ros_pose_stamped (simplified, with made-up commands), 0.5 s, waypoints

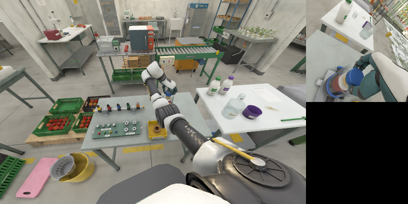R 560 -359 184, 0 -1 -100, -46 -89 0, 40, tips 15 19 124, 25 73 125, 6 74 125, -10 42 56, -22 42 51. Base. Head -22 46. Camera 70 -34 685, 64 -26 -72, -38 -93 0
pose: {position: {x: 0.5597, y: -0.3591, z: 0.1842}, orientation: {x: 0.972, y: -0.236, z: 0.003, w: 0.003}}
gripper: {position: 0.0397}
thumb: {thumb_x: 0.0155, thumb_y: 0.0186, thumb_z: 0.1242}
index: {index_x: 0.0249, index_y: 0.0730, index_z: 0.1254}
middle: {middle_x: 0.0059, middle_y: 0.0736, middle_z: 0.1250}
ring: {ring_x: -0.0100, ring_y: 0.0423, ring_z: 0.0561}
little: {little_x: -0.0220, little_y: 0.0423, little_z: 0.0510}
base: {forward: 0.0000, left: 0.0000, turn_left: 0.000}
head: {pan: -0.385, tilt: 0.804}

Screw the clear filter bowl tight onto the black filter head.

pose: {position: {x: 0.5581, y: -0.3595, z: 0.1848}, orientation: {x: 1.000, y: -0.008, z: 0.002, w: 0.000}}
gripper: {position: 0.0547}
thumb: {thumb_x: 0.0150, thumb_y: 0.0113, thumb_z: 0.1244}
index: {index_x: 0.0244, index_y: 0.0817, index_z: 0.1256}
middle: {middle_x: 0.0060, middle_y: 0.0817, middle_z: 0.1257}
ring: {ring_x: -0.0100, ring_y: 0.0403, ring_z: 0.0586}
little: {little_x: -0.0215, little_y: 0.0408, little_z: 0.0540}
base: {forward: 0.0000, left: 0.0002, turn_left: 0.000}
